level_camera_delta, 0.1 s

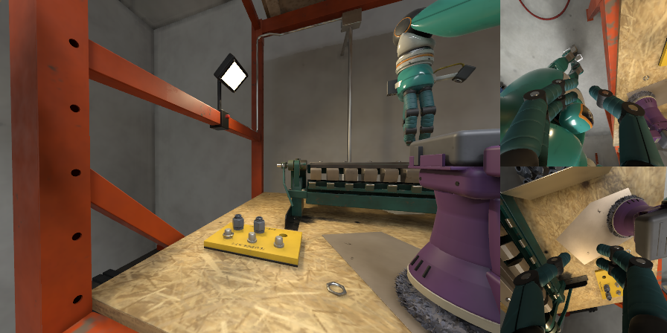R 359 -60 374, 0 100 0, -55 0 -83, 38, tips 0 -28 146, 12 27 147, -12 27 147. L -147 -78 58, 14 99 -7, 55 -2 83, 16, tips 0 17 145, 12 -16 147, -12 -16 146. Base. Camera 1104, 0 1 100, 100 0 0

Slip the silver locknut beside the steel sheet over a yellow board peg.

R500500500500500500501t500500500i500500500m500500500 Lt500500500i500500500m500501500 B496466490
